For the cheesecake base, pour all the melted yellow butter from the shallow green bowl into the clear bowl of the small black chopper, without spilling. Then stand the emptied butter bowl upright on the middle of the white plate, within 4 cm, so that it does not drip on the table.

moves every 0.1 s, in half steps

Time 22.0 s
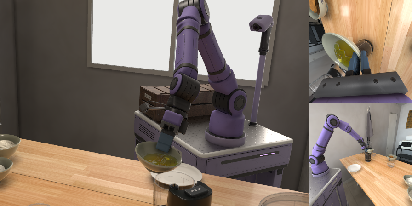C515 R513598485471589464512540591007e538496590

R506490502504500512500
R507490500503500510500e510498493
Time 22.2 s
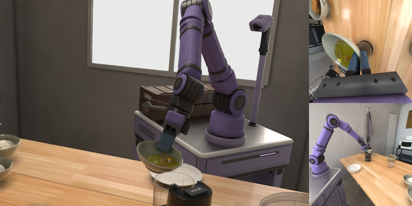C515 R513597485466588467510539592007e540496588

R502492504504500508500
R500492503503500507500
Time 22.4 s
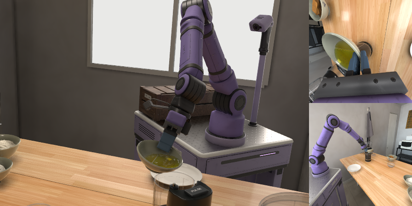C515 R513597485465588468509537592007e540496588

R503492502501500508500
R503492502
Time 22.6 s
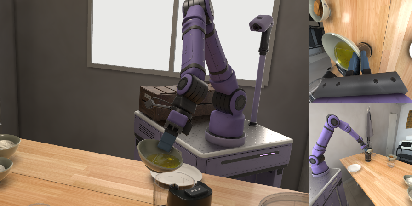C515 R514597484461587469508536593007e542495587

R503492502501500506500
R503492502503500507500
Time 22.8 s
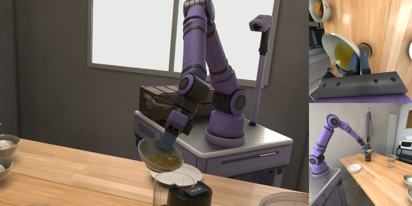C515 R514596484460587470507535593007e543495586

R503494502503500507500
R500494503503500507500
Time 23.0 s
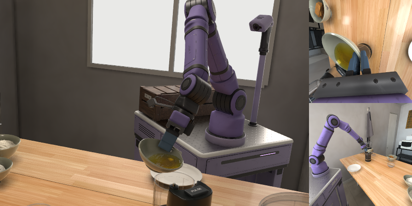C515 R514596484458586472507534594007e543495585

R502492504503498507500
R503492502501500506500
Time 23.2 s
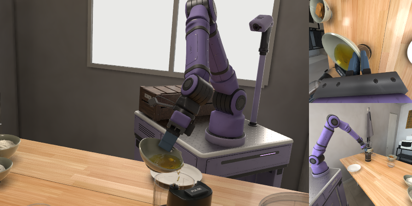C515 R514596484456586473505533594007e544495585

R503494502500500507500
R503494502501500508500
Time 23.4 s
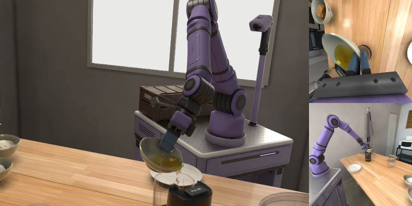C515 R514596484454584473504532595007e545495584

R503492502504500508500
R503492502504500508500
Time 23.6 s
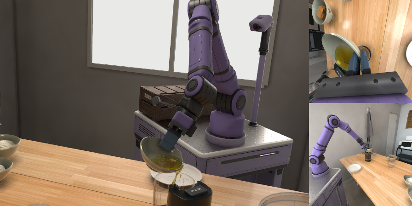C515 R514595484451584475504530595007e546495583

R503492502501500508500
R505492503501500508500
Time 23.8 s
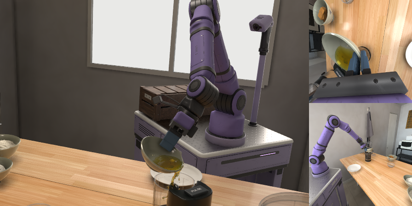C515 R515595484449582476503529596007e547495582

R506492502503500510500
R504492501505500511500
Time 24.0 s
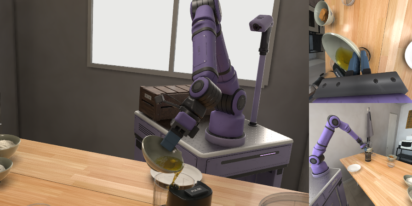C515 R515595484446581478502527596007e548495581

R504492501506500512500
R504492501505500513500
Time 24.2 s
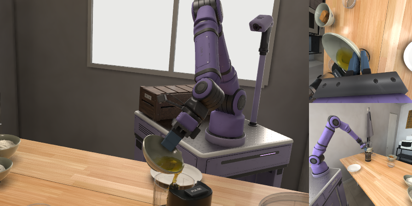C515 R515594483442579480501525597007e549495580

R507492500505500513500
R507492500507500515500
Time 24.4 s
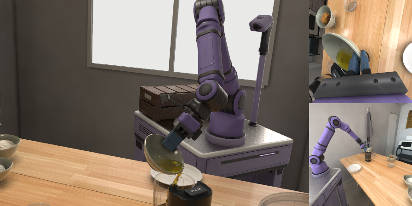C515 R516594483438576482499522598007e551496578

R509492501507500515500
R507490500506500516500
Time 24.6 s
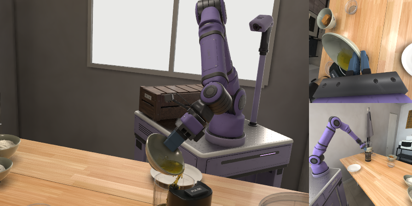C515 R517594483434573484498519598007e552496576

R508490499507500517500
R512490496511500520500
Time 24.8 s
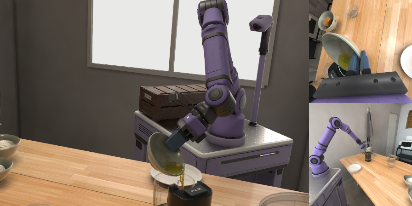C515 R518593482429569487497515599007e554497574

R514490498511500523500
R514488498510500524500
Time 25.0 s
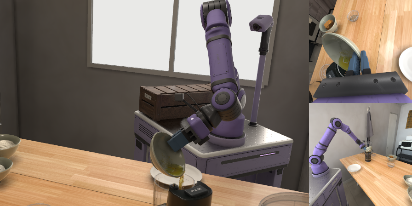C515 R519592482423563490496510599007e556498571

R514488498510500524500
R512490496513500524500e511516471
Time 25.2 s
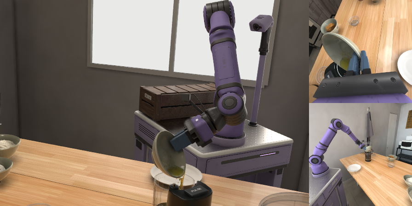C515 R520592481419558492495507600007e559499568

R513488495513500524500
R513486495513500524500
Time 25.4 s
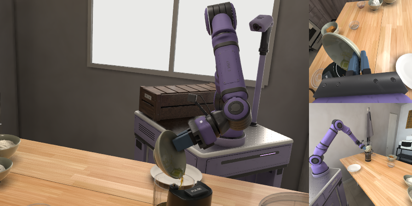C515 R521591480414551495495501600007e560501565

R516486494512500525500
R515486496512500525500
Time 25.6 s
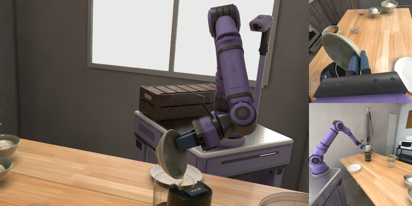C515 R523589479409541498495495600007e562502562

R515488496511500523500
R515490496511500520500
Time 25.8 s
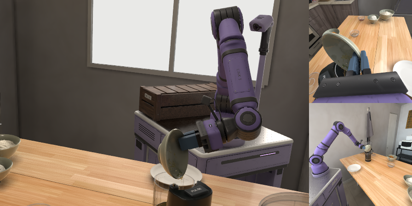C515 R524589479406535499496491599007e564504559

R512490496507500517500
R508492499505500513500
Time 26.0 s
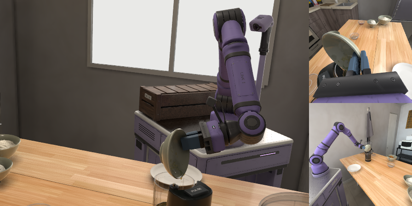C515 R526588478404529500496487599007e566505557

R507494500505500511500
hold
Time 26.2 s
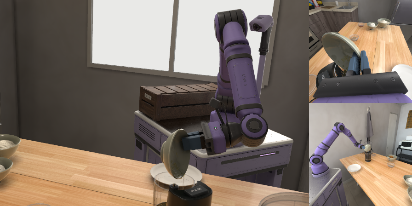C515 R526588477403525501497484599007e567506555

R503496502500500503500
hold
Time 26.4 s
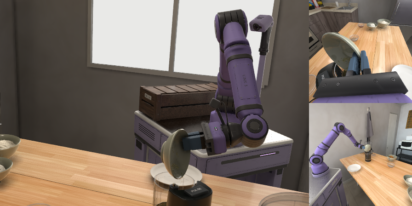C515 R527588477403524501497484599007e567506555

hold
hold
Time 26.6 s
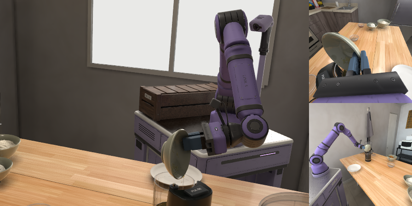C515 R527588477403524501497484599007e567506555

hold
hold
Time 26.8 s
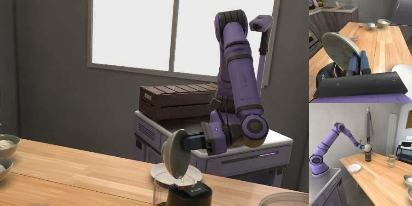C515 R527588477403524501497484599007e567506555

hold
hold
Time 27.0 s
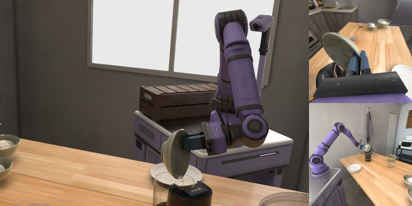C515 R527588477403524501497484599007e567506555

hold
hold
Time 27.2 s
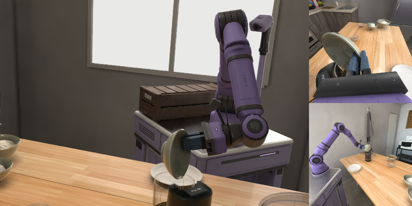C515 R527588477403524501497484599007e567506555

hold
hold
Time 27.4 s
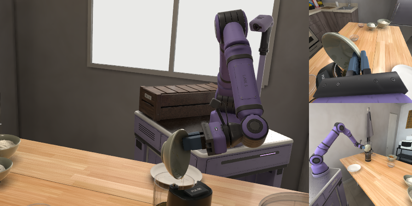C515 R527588477403524501497484599007e567506555

hold
hold
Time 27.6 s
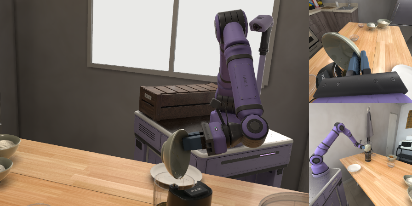C515 R527588477403524501497484599007e567506555

hold
hold
